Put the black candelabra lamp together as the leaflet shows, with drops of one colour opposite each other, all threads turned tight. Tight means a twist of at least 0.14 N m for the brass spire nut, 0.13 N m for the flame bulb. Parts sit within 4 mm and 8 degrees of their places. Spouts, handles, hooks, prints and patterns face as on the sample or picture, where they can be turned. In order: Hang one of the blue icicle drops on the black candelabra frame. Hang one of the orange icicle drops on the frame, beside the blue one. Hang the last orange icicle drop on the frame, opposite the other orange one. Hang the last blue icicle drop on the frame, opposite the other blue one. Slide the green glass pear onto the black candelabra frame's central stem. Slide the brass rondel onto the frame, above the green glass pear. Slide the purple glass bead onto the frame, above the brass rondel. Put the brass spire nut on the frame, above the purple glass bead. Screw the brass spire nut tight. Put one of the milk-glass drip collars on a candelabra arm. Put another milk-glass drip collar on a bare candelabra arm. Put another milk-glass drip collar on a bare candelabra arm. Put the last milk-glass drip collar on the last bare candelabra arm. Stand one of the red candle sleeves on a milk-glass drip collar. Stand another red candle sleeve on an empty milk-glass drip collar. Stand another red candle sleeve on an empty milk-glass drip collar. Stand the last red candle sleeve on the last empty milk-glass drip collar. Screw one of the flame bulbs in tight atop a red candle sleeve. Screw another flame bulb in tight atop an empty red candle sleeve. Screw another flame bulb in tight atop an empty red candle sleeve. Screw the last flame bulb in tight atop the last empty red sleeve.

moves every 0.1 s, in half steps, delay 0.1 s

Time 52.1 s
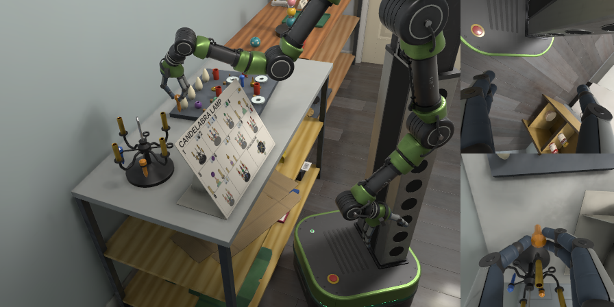C538 R437706602501600500595499470016t500483645i512516646m488516646e535679604 L621799503539592507590461517126t500575645i512426647m488426647e637688507

R397478410498478501500
R397480410498478501500
R396484411498476501500
R411502425500480503500
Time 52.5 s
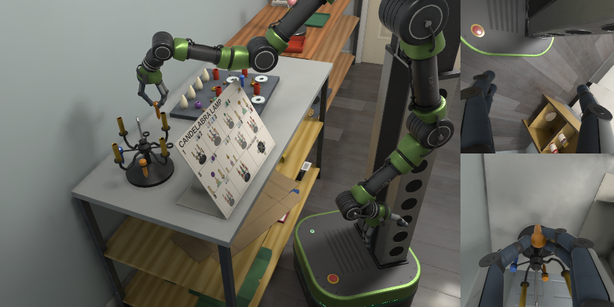C538 R417702585501600500599499484016t500483645i512516646m488516646e520666598 L621799503539592507590461517126t500575645i512426647m488426647e637688507

R437528445500486503500
R467540470
R489532489
R498514497
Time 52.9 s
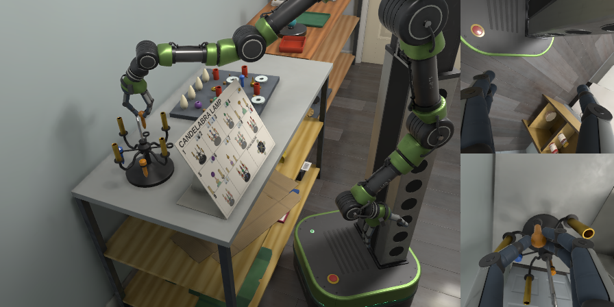C538 R407706576500600501600500492016t500483645i512516646m488516646e509653593 L621799503539592508590461517126t500575645i512426647m488426647e637688507

hold
hold
hold
R504506502499500498500
R504514502
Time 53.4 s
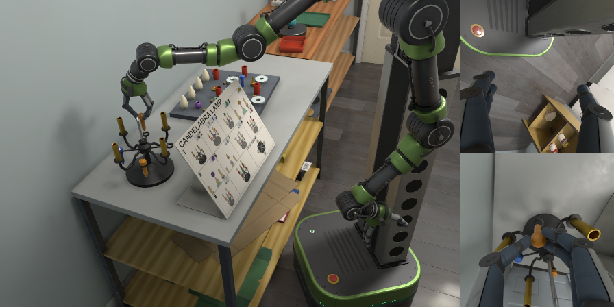C538 R406708576500600500600500492016t500483645i512516646m488516646e509653593 L621799503538592507590461517126t500575645i512426647m488426647e637688507

R502518503500498497500
R502520503
R501520502
R503524500
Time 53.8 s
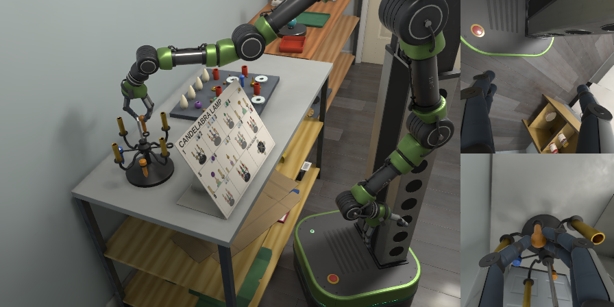C538 R406710576501600500600499493016t500483645i512516646m488516646e508652593 L621799503538592507590461517126t500575645i512426647m488426647e637688507

R503534500
R503546500
R503554500
R503554500
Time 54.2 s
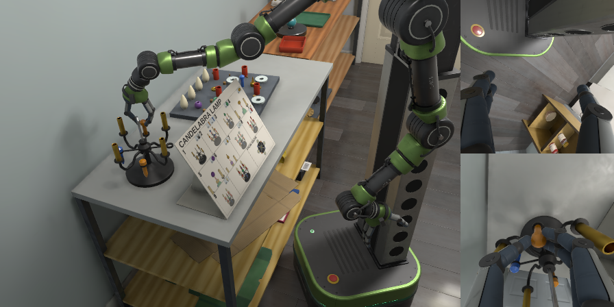C538 R407715576501600500600499493016t500483645i512516646m488516646e508651593 L621799503538592507590461517126t500575645i512426647m488426647e637688507

R503546500
R503534500
R503518500
hold
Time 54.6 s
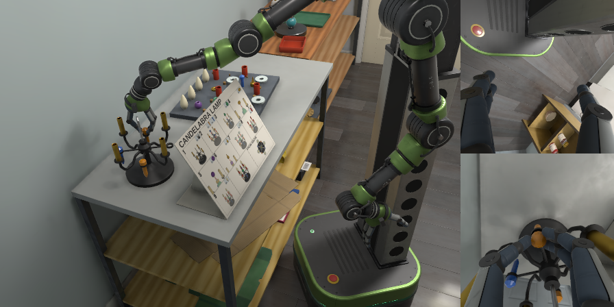C538 R407725576501600500600499493016t500483645i512516646m488516646e506648592 L621799503538592507590461517126t500575645i512426647m488426647e637688507

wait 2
Rt500506498i500494498m500494498
Rt500502499i500498499m500498499
Rt500499500i500501500m500501500
Rt500498500i500502500m500502500
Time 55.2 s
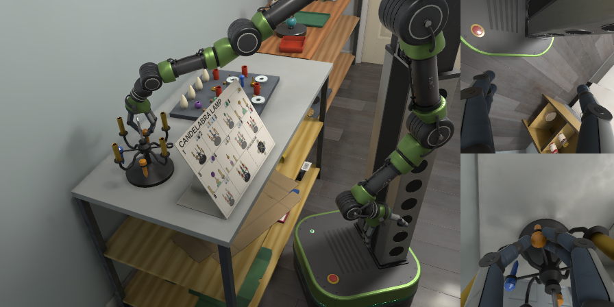C538 R407726576501600500600499493018t500482645i512517646m488517646e505647592 L621799503538592507590461517126t500575645i512426647m488426647e637688507

Rt500497500i500503500m500503500
Rt500496500i500504500m500504500
Rt500488500i500513500m500513500
Rt500489501i500511500m500511500
hold
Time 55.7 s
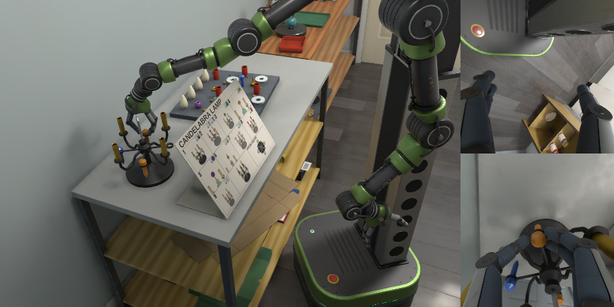C538 R406726576501600500600499493028t500477645i512522647m488522647e505647592 L621799503538592507590461517126t500575645i512426647m488426647e637688507

hold
R502494503
R502474516500504500500t500499500i500501500
R504454535500508500500
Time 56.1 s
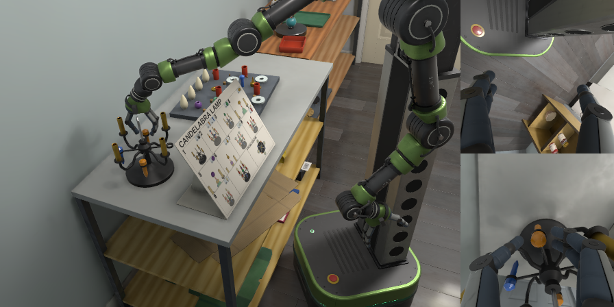C538 R406726576501600500600499493044t500469646i512530647m488530647e505647592 L621799503538592507590461517126t500575645i512426647m488426647e637688507

R506460574500514500500
R508478608498518501500
R509498632500522500500
R511506641500526500500
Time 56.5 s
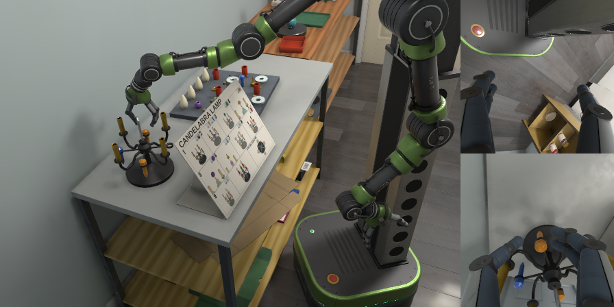C538 R407720586501600500599499486045t500468646i512531647m488530647e509654597 L621799503538592508590461517126t500575645i512426647m488426647e637688507

R516508642500528500500
R523506641500528500500
R532508639500528500500
R541506638500530500500
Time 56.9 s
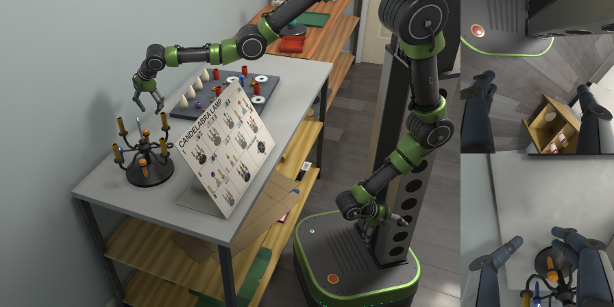C538 R408721606501600499596499473045t500468646i512531647m488530647e512659607 L621799503539592507590461517126t500575645i512426647m488426647e637688507

R549508634500530500500
R556508631502530499500
R564508628502530499500
R570508623502532499500
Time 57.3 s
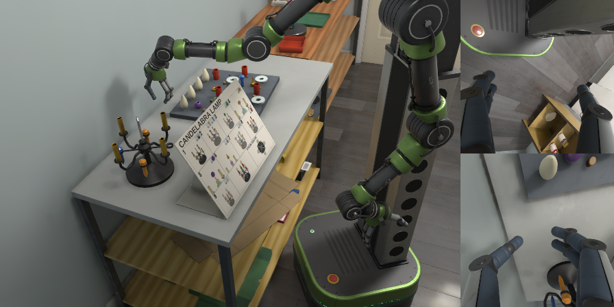C538 R416723632501600499590499456045t500468646i512531647m488530647e517665616 L621799503538592507590461517126t500575645i512426647m488426647e637688507

R578508620501534502500
R582506616501534502500
R591506611501534502500
R595506606502534499500
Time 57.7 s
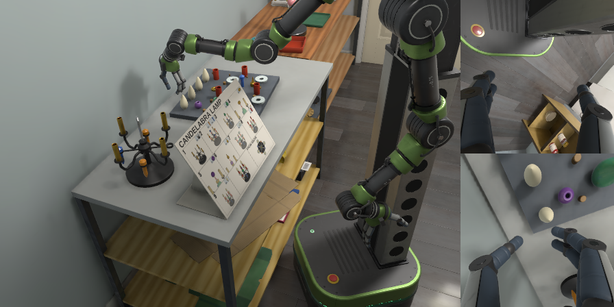C538 R428725653500600499580499440045t500468646i512531647m488530647e526672623 L621799503538592507590461517126t500575645i512426647m488426647e637688507

R603508600502534499500
R608508593502536499500
R615508586502536499500
R618508580500538500500
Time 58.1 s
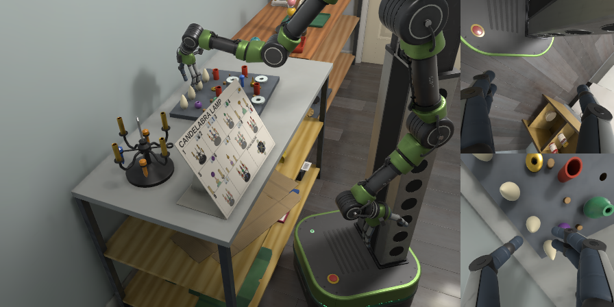C538 R444726670500600499566499425045t500468646i512531647m488530647e536678627 L621799503538592507590461517126t500575645i512426647m488426647e637688507

R622508572500538500500
R627508566500538500500
R631508558502540499500
R635508550502540499500
